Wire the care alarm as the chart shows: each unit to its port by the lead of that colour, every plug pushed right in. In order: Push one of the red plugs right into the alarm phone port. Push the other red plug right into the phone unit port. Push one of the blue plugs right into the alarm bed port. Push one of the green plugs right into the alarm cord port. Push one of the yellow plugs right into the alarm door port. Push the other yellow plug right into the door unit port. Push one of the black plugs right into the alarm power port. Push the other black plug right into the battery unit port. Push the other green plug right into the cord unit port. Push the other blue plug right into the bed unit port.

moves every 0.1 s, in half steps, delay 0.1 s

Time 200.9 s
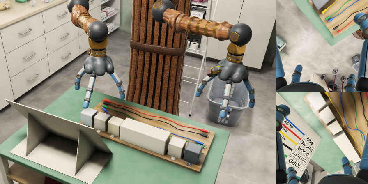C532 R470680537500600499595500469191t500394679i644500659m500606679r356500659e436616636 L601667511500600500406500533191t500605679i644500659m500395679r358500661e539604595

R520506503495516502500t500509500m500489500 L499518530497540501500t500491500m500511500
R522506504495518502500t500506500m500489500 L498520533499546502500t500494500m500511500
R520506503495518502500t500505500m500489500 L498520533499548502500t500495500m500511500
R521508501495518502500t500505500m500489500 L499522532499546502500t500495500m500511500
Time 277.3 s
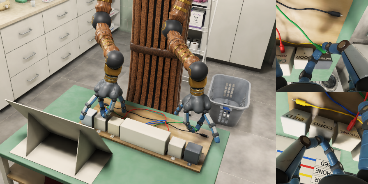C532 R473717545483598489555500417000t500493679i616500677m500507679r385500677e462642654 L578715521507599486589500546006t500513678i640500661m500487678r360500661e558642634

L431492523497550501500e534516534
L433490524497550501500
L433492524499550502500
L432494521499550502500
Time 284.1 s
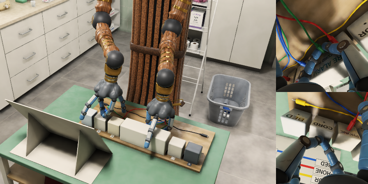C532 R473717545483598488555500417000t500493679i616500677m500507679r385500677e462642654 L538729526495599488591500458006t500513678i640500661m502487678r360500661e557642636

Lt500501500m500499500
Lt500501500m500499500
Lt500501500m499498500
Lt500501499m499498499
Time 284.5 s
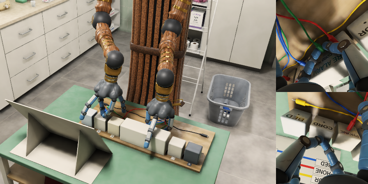C532 R473717545483598488555500417000t500493679i616500677m500507679r385500677e462642654 L537728526495599488591500457010t500515678i640500661m503485678r360500661e557642636

Lt500503499m499497499
Lt500503499
hold
Lt500501501i503500499m499498501r497500499
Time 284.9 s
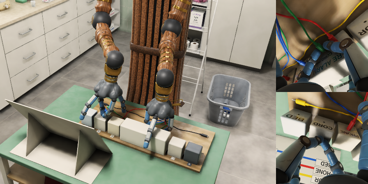C532 R473717545483598489555500417000t500493679i616500677m500507679r385500677e462642654 L537728526495599488590500457015t500518678i640500661m502483677r360500661e557642636

L501500503t500501501i504500498m499498501r496500498
L505502508497500501500m499498501r496500498
L509502516495502502500i502500499m499498501
L513500522495502502500r498500499
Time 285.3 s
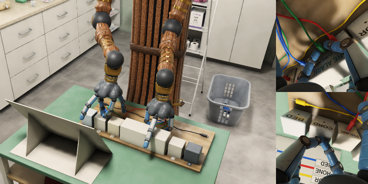C532 R473717545483598489555500417000t500493679i616500677m500507679r385500677e462642654 L537729527494599487591500457019t500519678i644500659m501481678r356500659e558643637

L514500526494502504500t500501500i502500499
L512502524494502504500
L509502516
L504500508499500502500e512504509
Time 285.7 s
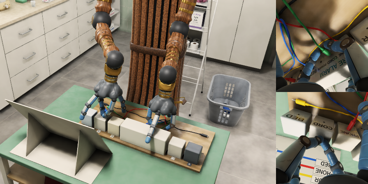C532 R473717545483598488555500417000t500493679i616500677m500507679r385500677e462642654 L540729532492598482590499456021t500520678i646500657m501480679r354500657e570647644

Le499500504
hold
hold
Lt500490500i503500496m500507499r495500495
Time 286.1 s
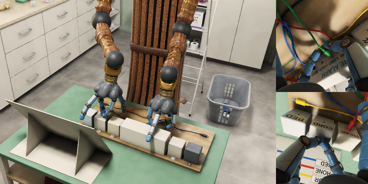C532 R473717545483598489555500417000t500493679i616500677m500507679r385500677e462642654 L540729532492598482590500456021t500520678i646500657m500480679r354500657e572647645

hold
Lt500489499i502500498m499507499r495500495
Li496500503m499507499
Lt500496499m500507499
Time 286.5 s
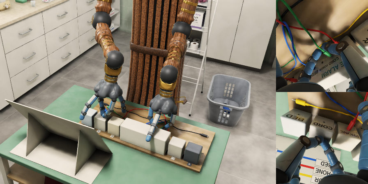C532 R473717545483598489555500417000t500493679i616500677m500507679r385500677e462642654 L540729532492598482590500456005t500511679i648500655m500486678r349500653e572647645

Lt500495498i497500502m500507499r499500499
Lt500493496i496500502m500507499
Lt500490494i496500502m499509497
Lt500489492m499513494
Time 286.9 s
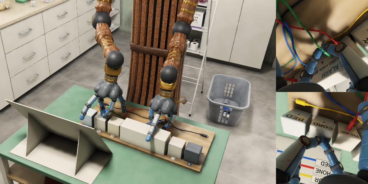C532 R473717545483598488555500417000t500493679i616500677m500507679r385500677e462642654 L540729532492598482590500456002t500510679i643500658m500488680r348500652e572647645

Lt500489492m498515491
Lt500488492m498514492
hold
Lt500497499m500502498r498500498
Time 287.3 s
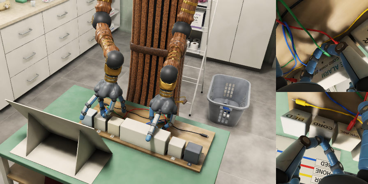C532 R473717545483598489555500417000t500493679i616500677m500507679r385500677e462642654 L540729532492598482590500456001t500509678i639500661m500489680r348500652e572647645

L499500497t500496499m499502498
L498498493t500495499m499503498
L495498492499502502500t500494498m498507496
L493500489t500493497m497510495
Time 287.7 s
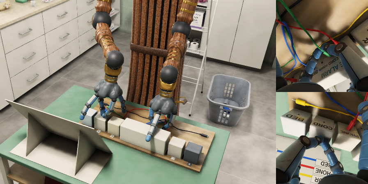C532 R473717545483598488555500417000t500493679i616500677m500507679r385500677e462642654 L540729532492598482590500456003t500509679i639500661m501487681r347500650e571647645

L493500489m495510495
L490498486
L489498483
L487498482t500499498m497508496
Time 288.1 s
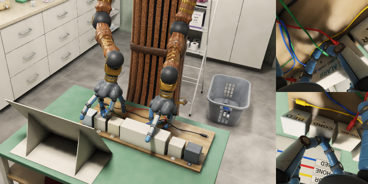C532 R473717545482598488555500417000t500493679i616500677m500507679r385500677e462642654 L540729531491598483590500456002t500508679i639500661m502487680r346500650e568646643

L484498479t500500498m495510495
L484496479m493510495
Lm493510495
L498500495m493510495
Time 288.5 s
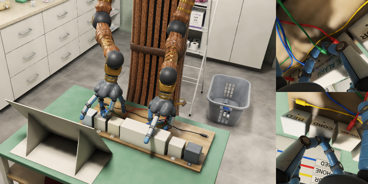C532 R473717545483598488555500417000t500493679i616500677m500507679r385500677e462642654 L538729528491598483589501455006t500513680i639500661m508488680r346500650e564645641

L501500503
L502500505
L505500508
R500524504 L505498510
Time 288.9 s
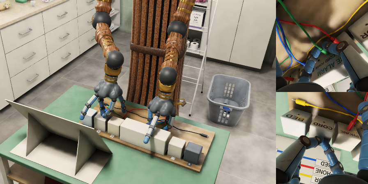C532 R473717545483598489555500417000t500493679i616500677m500507679r385500677e462642654 L538729529491598482589500455006t500514680i639500661m506489680r346500650e566646642

L505498510
L504500506t500496498m494506497
Lt500498498m494506496
Lm495507496
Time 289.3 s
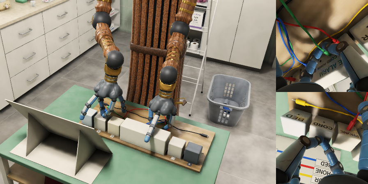C532 R473717545483598488555500417000t500493679i616500677m500507679r385500677e462642654 L539729530491598482589500455003t500512679i639500661m500490679r346500650e569647644

Lm496508495
R500518504t500506497r499500500 Lt500499499m498506497
R500498504t500501498i509500495m500496497r491500496 Lt500499500i501500500m500502499
R502472511501498498500t500492499i522500487m500506499r477500487e495502509 Lt500501500i499500500m500499500
R508446535505496491500t500487500i523500486m500512500r478500487 Li499500500m499498500
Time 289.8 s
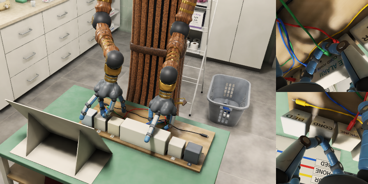C532 R473717545483598489555500417000t500492679i617500676m500508679r383500676e463643654 L539729530491598482589500455004t500513679i639500661m499490679r346500650e569647644

R514440565511494483500i516500489m500512501r484500489 L501490503t500502500m498498500e489496500
R518458588515492476500i512500491r488500491 L502472505t500503500m498497500e489496502
R521478598521490474500 L502450505t500506500i504500498m498493499r502500502
R522492600523488474500r495500496 L506426507501498498500i507500497m500492499r505500505
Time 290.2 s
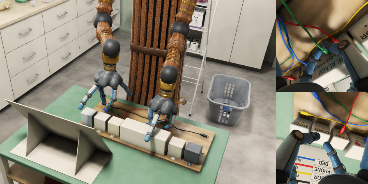C532 R476706557495600494559499419019t500480679i641500662m500519679r359500662e465646664 L539726530491598482589500455009t500515679i636500662m499486679r346500650e570647644

R522498600524488475500 L519418507506496496500i503500499m501494500r505500506
R521502602525490473500 L547434511515490493500i504500498r504500504e461490483
R520512595525490473500r498500498 L575454517525484490500r503500503e449484470
R510540570521490478500 L588472520530480490500e453482461
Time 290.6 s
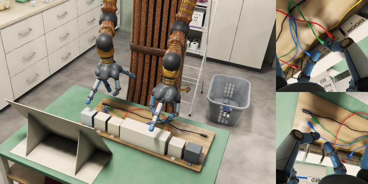C532 R482705579514598511565499424021t500479679i646500658m500520679r356500659e472649675 L544711532494599486591500459021t500520679i642500660m500480679r351500655e568646644

R503564542516492485500 L595484521530480488500i501500499e458480452
R499572515511496493500 L597490521532480489500e464478444
R494568498505500498500 L597492520534478489500e471478436
R497552497 L597498520533478491500e481476426
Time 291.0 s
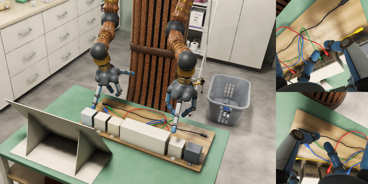C532 R483717589525594523569499428021t500479679i646500658m500520679r356500659e473649677 L565706537502600507596500473021t500520679i645500658m500480679r355500658e561643636

R498534499 L592508516531480492500e490476424
R501524503 L569536505526484495500
R502520505r498500498 L543562493518490496500
R505510508 L519570490508496496500
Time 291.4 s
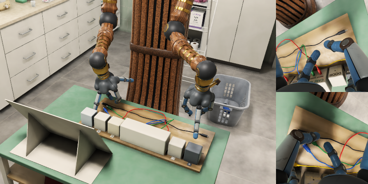C532 R483726588525594524569500428021t500479679i646500658m500520679r356500659e471649675 L583709540503595530599501488021t500520679i645500657m500480679r355500658e559639621

R507502515r497500497 L501564492
R511500528 L497548497499500497500
R515500533 L498534499
R514500531 L499526502e497494490
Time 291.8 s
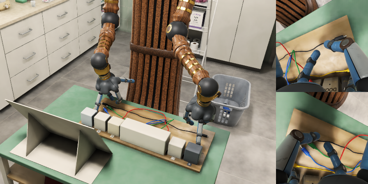C532 R484727591525594523569499428021t500479679i646500658m500520679r356500660e474649678 L585723538504594535599500490021t500520679i645500658m500480679r355500659e561636614

R511494521 L500520504
R503472510 L503510510
R494452498497504501500 L509502516
R481444489491520501500 L513498528
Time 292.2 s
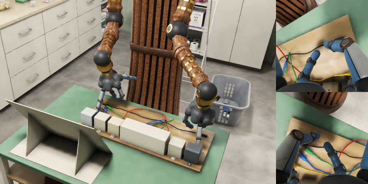C532 R487725595525594523569499428021t500479679i646500658m500520679r356500659e479650683 L586727538504594534599499490021t500520679i645500658m500480679r355500659e561636614

R468448484484536503500 L518500539
R462462481482546504500 L518500543
R462478481481548506500 L518498543
R462488481479548509500 L515500533
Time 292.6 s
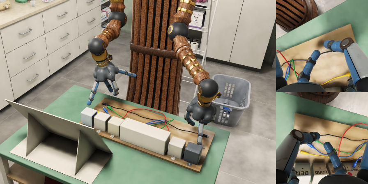C532 R481715591527596507550492414021t500479679i646500658m500520679r356500659e484650688 L589727545504594534599499490021t500520679i645500658m500480679r355500659e564641622

R463492480481548512500e547496528 L511494523
R462496477482550513500 L505474510e496500505
R461504473482550513500 L495454496497500501500e486496497
R460522470484550515500 L476444472491496501500
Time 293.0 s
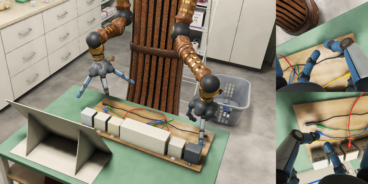C532 R472713585518597485517482403021t500479679i646500658m500520679r356500659e494649694 L591725550504594533599499490021t500520679i645500658m500480679r355500659e567643628

R460538466485544516500 L460442453485494501500
R471550468489528511500 L449454438478494502500
R480554473493514506500 L443468431474492501500e464486487
R489544485 L439478428474492501500e462484488
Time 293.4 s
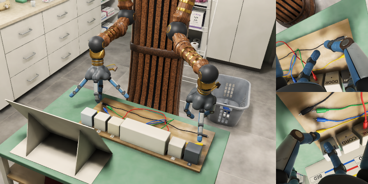C532 R464720578503596473489474404021t500479679i646500658m500520679r356500659e496649695 L584714540502597523600500493021t500520679i645500657m500480679r355500659e562641626

R494528493 L439482428471492502500e467484490
R499512497 L441484429471492502500e471486493
L443484429470492499500e472488494
L441488429470492499500e472488496
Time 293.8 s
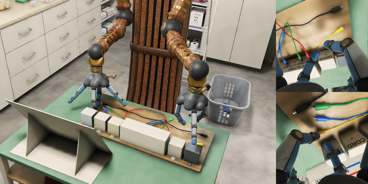C532 R462727575501596472487472405021t500479679i646500658m500520679r356500659e494649693 L570710523500600503600500500021t500520679i645500657m500480679r355500659e554638624

L443492431470492499500
L451504443475492499500
L464516459481494499500
L482522478
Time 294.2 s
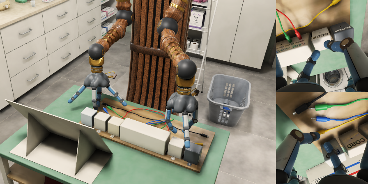C532 R462727575501596472487472405021t500479679i646500658m500520679r356500659e494649694 L558709507502599484600499506021t500520679i646500657m500480679r355500659e549635623

L497520497
L503512503
L503504503
hold
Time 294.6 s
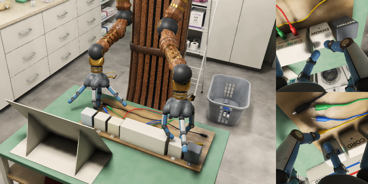C532 R462727575501596472487472405021t500479679i646500658m500520679r356500659e494649694 L556713504502598480600500507021t500520679i646500657m500480679r355500659e549635623

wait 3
L501498503
hold
hold
R502502501500514500500t500504500m500496500r498500498 Lt500497500m500503500r499500499
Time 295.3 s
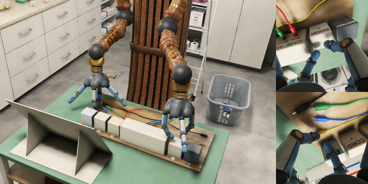C532 R462727575501596472487472405021t500479679i646500658m500520679r356500659e494649694 L556713504502598480600500507021t500520679i646500657m500480679r355500659e550636623

R504506500500530500500t500505500m500495500 Lt500495500m500505500
R507508498500538500500t500505500m500495500 L501500503t500495500m500505500
R507508498500542500500t500505500m500495500 L501504503t500495500m500505500
R509512499500542500500t500503498i499500501m500495497r498500498 L501506503t500495500m500505500
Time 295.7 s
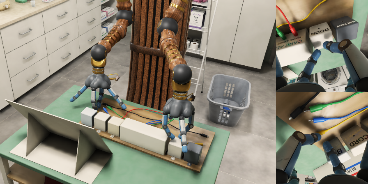C532 R462728574496596472470472409012t500484679i646500658m500516679r357500660e495649694 L556713504502598480600500507013t500516679i646500657m500483679r356500659e550636623

R506516500499540502500t500502500i500500499m500497500r497500497 L501508503t500495500m500506500
R503522499499528502500t500502499i499500500m500496498r497500497 L500508504t500495500m500506500
R502526501500516500500t500505498i496500503m500493497r500500499e496500488 L499508504t500495500m500506500
R501522503t500500501i502500499m500501500r495500496 L499508502t500498499m500504498
